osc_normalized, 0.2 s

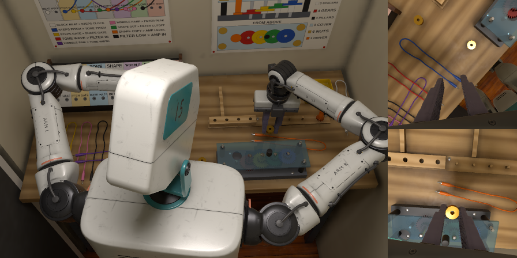R 463 -248 106, 0 0 -100, 8 -100 0, 26. L 360 60 148, 0 0 -100, -57 -83 0, 36. Base. Camera -299 -128 1178, 56 10 -82, 13 -99 -3

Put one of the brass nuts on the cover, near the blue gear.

[-0.082, -0.286, 0.063, 0.000, 0.000, 0.000, 1.00, 0.000, 0.000, 0.000, 0.000, 0.000, 0.000, 0.44, 0.000, 0.000, 0.000]
